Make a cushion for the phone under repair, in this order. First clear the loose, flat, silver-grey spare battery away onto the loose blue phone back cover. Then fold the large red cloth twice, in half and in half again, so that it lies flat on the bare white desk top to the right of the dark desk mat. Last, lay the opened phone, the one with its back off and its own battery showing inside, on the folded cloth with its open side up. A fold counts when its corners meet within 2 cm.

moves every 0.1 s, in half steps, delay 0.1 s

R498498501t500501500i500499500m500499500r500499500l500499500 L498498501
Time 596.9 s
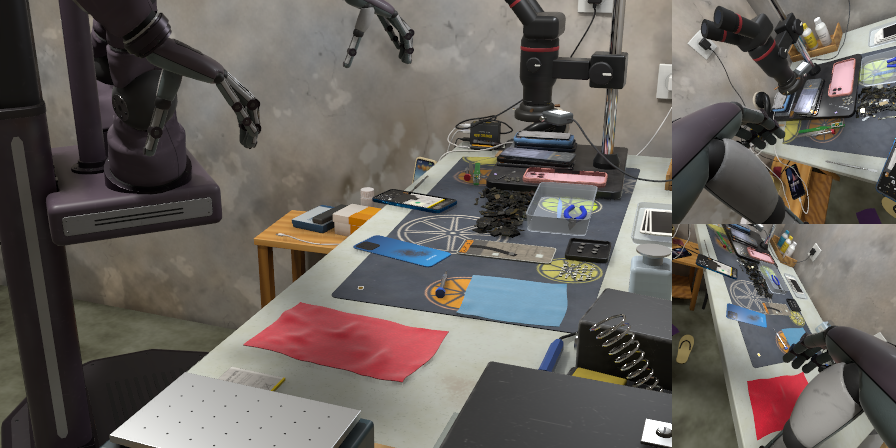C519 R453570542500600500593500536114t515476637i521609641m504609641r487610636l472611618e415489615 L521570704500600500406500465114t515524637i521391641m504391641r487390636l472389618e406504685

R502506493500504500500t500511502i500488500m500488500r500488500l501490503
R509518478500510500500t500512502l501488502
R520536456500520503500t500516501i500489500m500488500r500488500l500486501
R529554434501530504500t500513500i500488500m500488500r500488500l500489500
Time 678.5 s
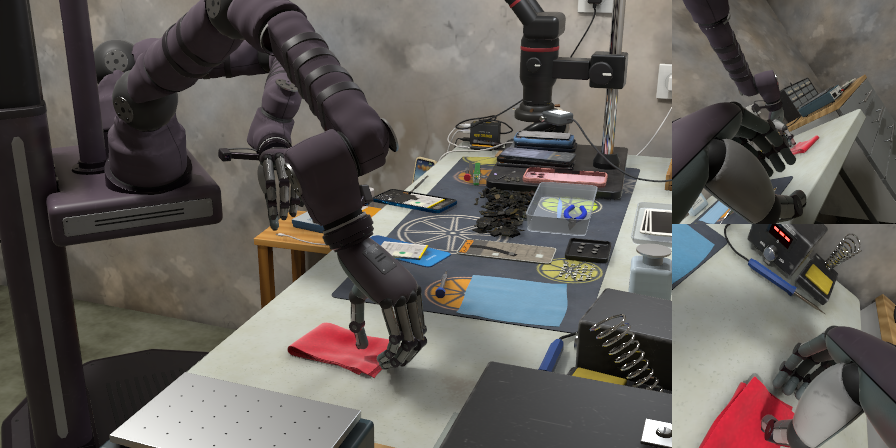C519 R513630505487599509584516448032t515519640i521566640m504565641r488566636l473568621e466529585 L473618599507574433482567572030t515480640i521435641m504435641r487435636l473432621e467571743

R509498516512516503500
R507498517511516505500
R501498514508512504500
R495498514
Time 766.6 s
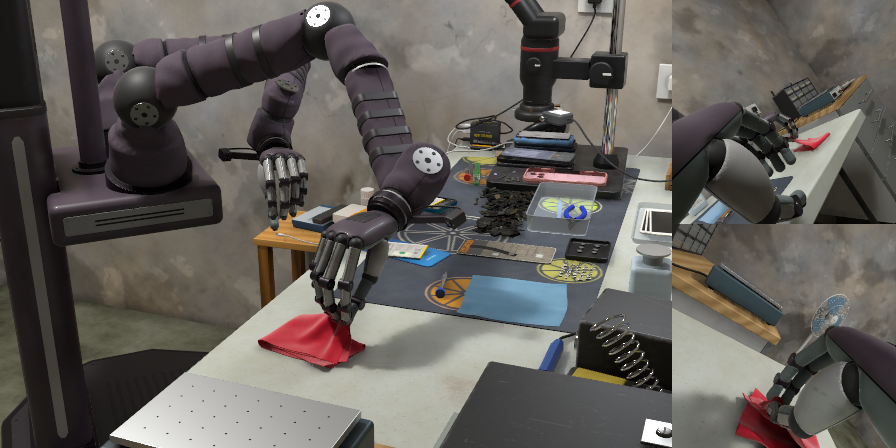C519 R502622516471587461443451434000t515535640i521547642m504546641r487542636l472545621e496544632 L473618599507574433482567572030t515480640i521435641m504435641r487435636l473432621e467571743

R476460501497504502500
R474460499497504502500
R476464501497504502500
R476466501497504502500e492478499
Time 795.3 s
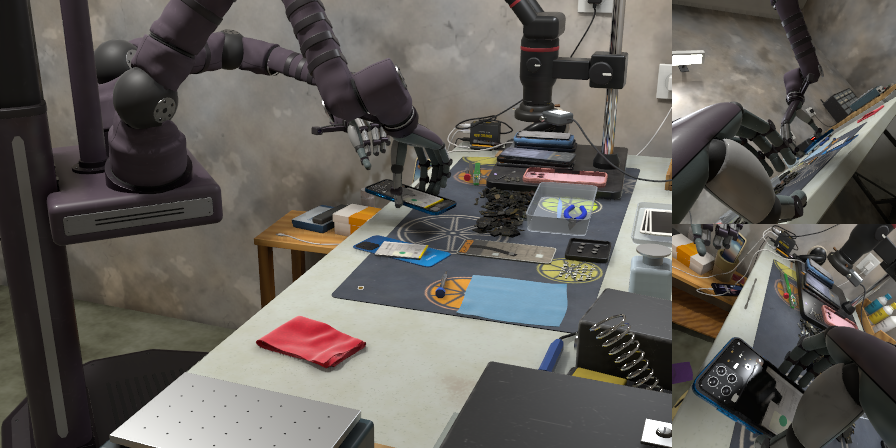C519 R533621633500600500562500578071t514500640i521586640m504587641r488585635l473584620e465503651 L516623705519557420487582556030t515480639i521435641m504435641r487435636l473432621e432577803

R455496382e514508445 L498498501
R455496382e516510444
R454496383t502518500r499498500e516514444
R454496383e519518444
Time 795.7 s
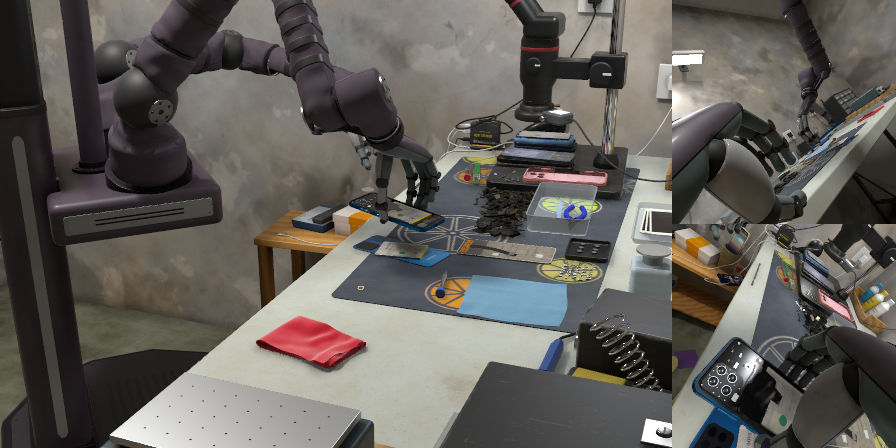C519 R525621612500600500562500578071t514500640i521586640m504587641r488584635l473584620e467503640 L516623705519557420486582556030t515480639i521435641m504435641r487435636l473432621e432578803

R455496384
R456496383
R456496383
R455496382
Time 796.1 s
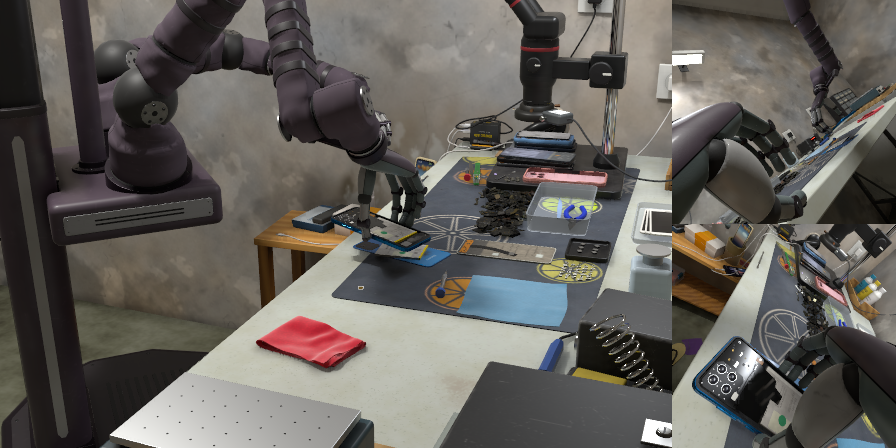C519 R516621587500600500562500578071t515500640i521586640m504586641r487584635l473584620e471508627 L516623705519557420486582556030t515480639i521435641m504435641r487435636l473432621e432577803

R454496383
R454498383
R455498384
R455496384e519552431
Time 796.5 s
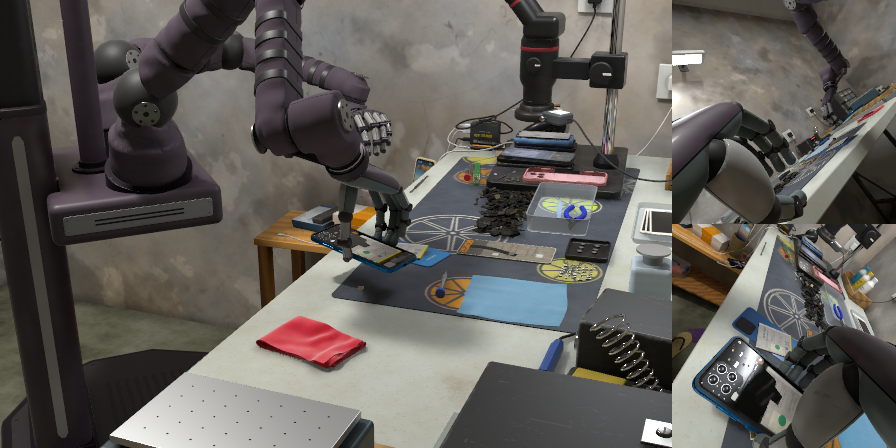C519 R509621569500600500562500578071t515500640i521586640m504586641r487584635l473584620e473513617 L516623705519557420486582556030t515480639i521435641m504435641r487435636l473432621e432577803

R456496383
R456498383
R456502383
R456506383500498500500
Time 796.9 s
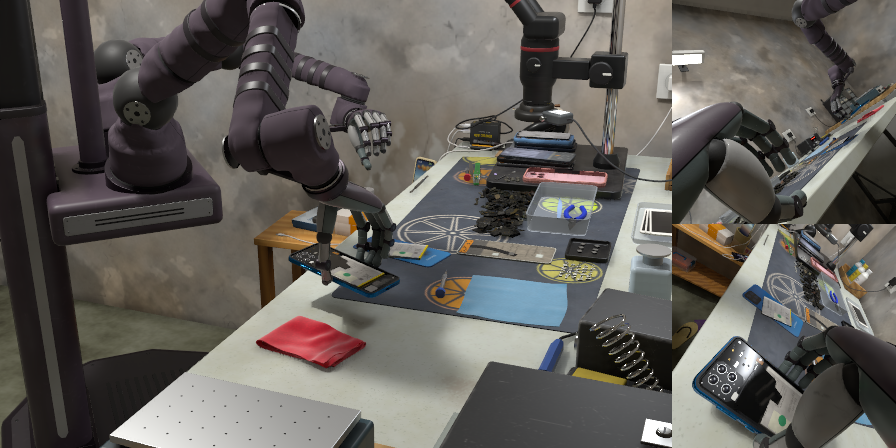C519 R501621544500600500562500578071t515500640i521586640m504586641r487584635l473584620e476525600 L516623705519557420486582556030t515480639i521435641m504435641r487435636l473432621e432578803

R459510386499496498500
R462512391499494498500
R469510411
R477506435500496500500
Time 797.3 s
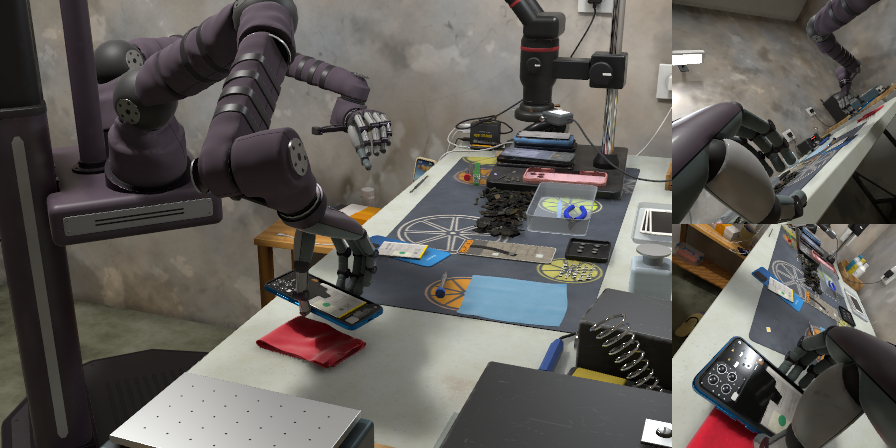C519 R494623524500600500560500580071t515500640i521586640m504586641r487584635l473584620e472539585 L516623705519557420486582556030t515480639i521435641m504435641r487435636l473432621e432578803

R487502465t499518499m501493498
hold
hold
R498496501497500500500
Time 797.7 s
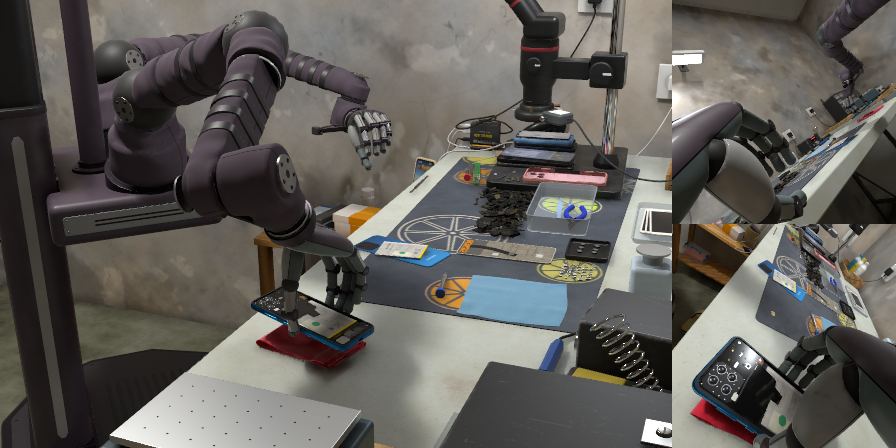C519 R492624517500600501559499581071t514500640i521586640m504586640r487584635l473584620e471543581 L516623705519557420486582556030t515480639i521435641m504435641r487435636l473432621e432578803

hold
hold
hold
hold
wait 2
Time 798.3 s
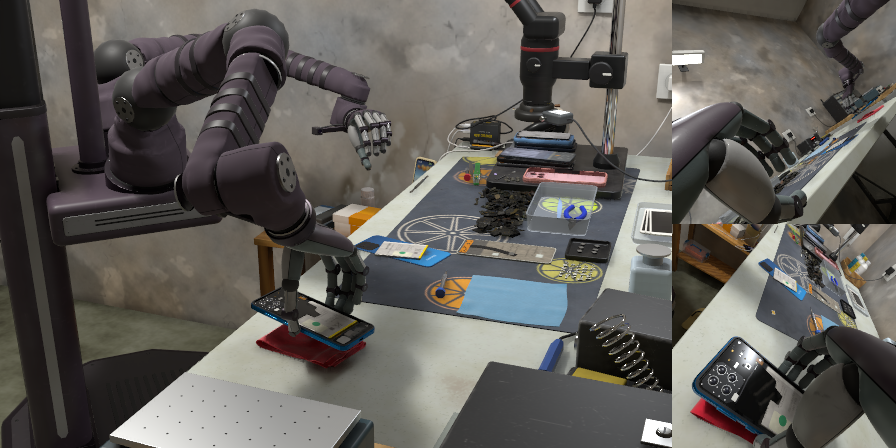C519 R492624517500600500559500581071t514500640i521586640m504586640r487584635l473584620e471542581 L516623705519557420486582556030t515480639i521435641m504435641r487435636l473432621e432578803

Rt501518500m499493499r501499501
hold
L497500502
hold
hold
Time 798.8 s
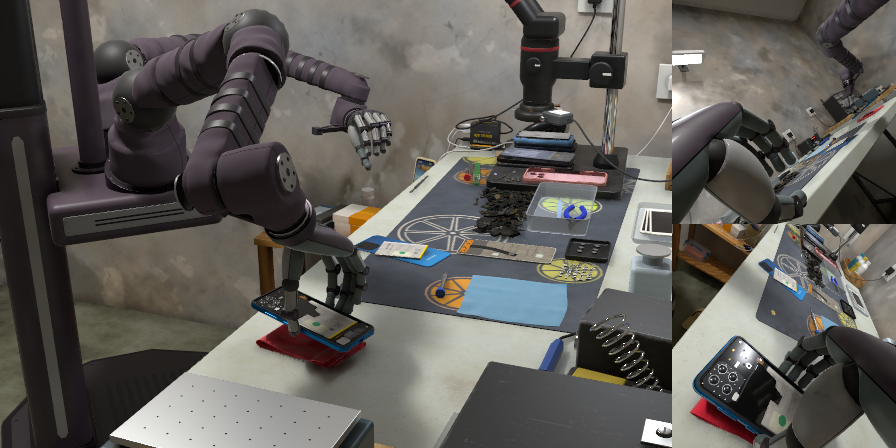C519 R492624517500600500559500581071t515500640i521586640m504586641r488584636l473584620e471542581 L516623705519557420486582556030t515480639i521435641m504435641r487435636l473432621e431578803

R498506501
R497514502
R497522502
R497520500
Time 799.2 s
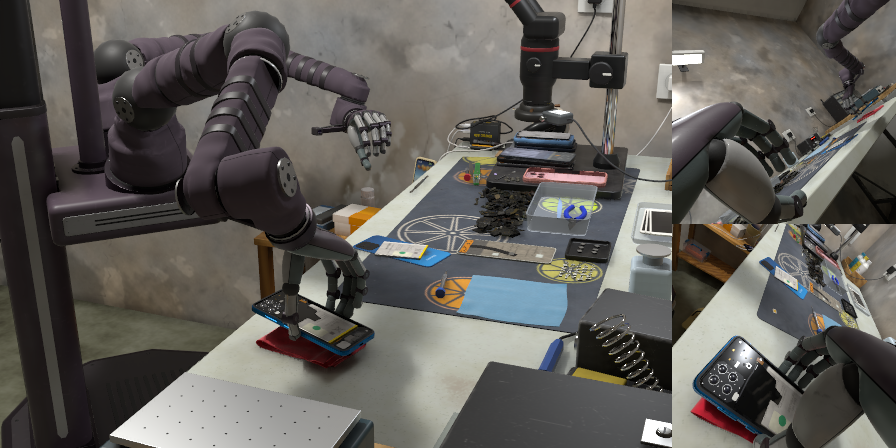C519 R492626517500600500559500581071t515500640i521586640m504586641r488584636l473584620e471543581 L516623705519557420486582556030t515480639i521435641m504435641r487435636l473432621e432578803

R497514500
hold
hold
hold
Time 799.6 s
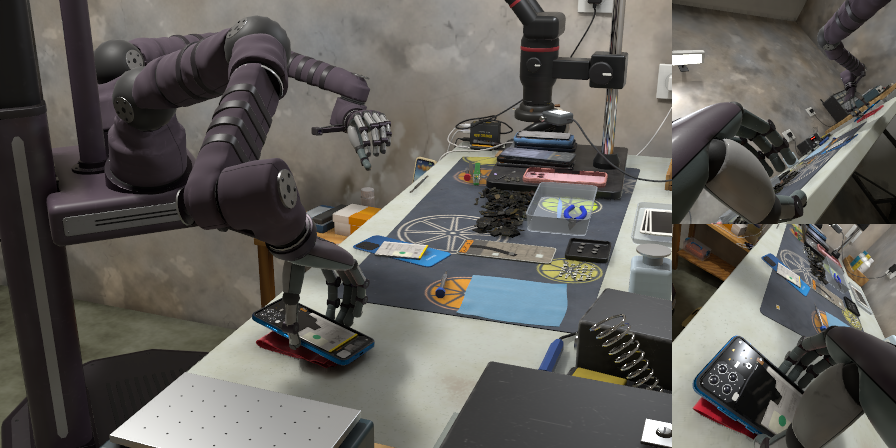C519 R492629517500600500559500581071t515500640i521586640m504586641r488584636l473584620e471544580 L516623705519557420486582556030t515480639i521435641m504435641r487435636l473432621e431578803

hold
R498500501
R498504501
R498508501
R498510501
R498510501
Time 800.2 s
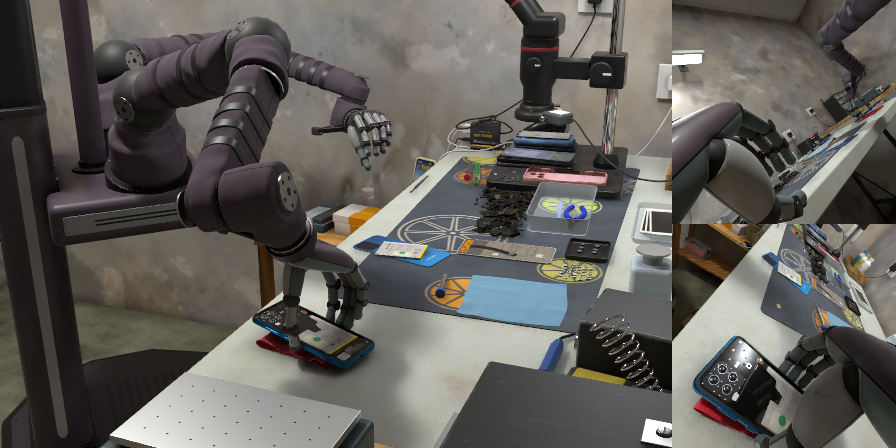C519 R492630517500600500559500581071t515500640i521586640m504586641r488584636l473584620e472545580 L516623705519557420486582556030t515480639i521435641m504435641r487435636l473432621e431578803

R498510501t501520499i499489499r500497499l500498500
R497510502
R497510502
hold
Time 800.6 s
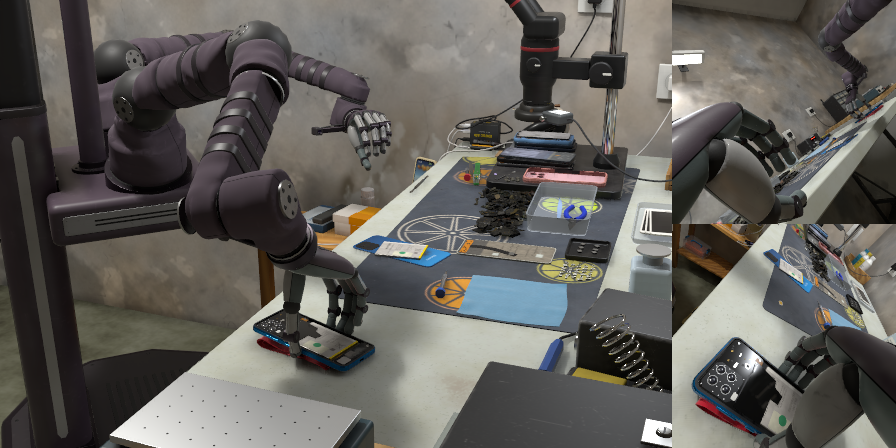C519 R492633517500600500559500581071t515500640i521586640m503586641r487583635l473583620e472546580 L516623705519557420486582556030t515480639i521435641m504435641r487435636l473432621e431578803

R498496501
hold
hold
hold
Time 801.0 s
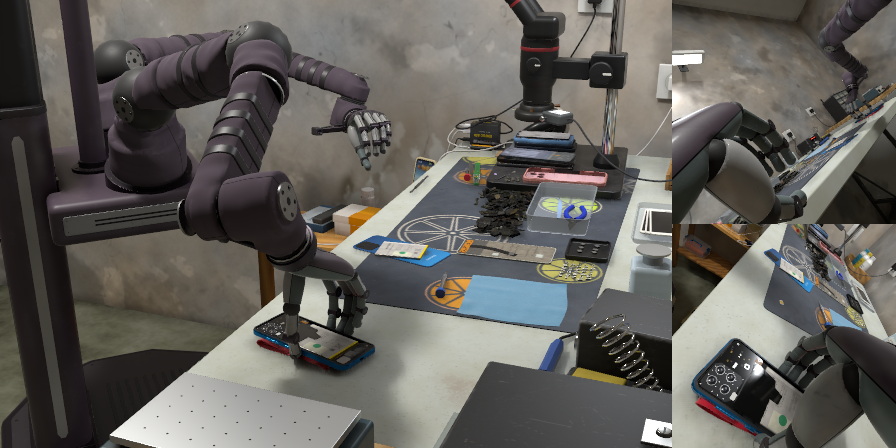C519 R492633517500600500559500581071t515501640i521586640m503586641r487584635l473583620e472546580 L516623705519557420486582556030t515480639i521435641m504435641r487435636l473432621e432578803

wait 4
R497498500m501493499r500498501
Rt500514500i500492499m501496499r500500501l500503501
Rt500501501i500501500m500502500r500506501l500506501
Rt500490500i500508500m500508500r500509500l500514500
Rt500488500i500509500m500509500r500509500
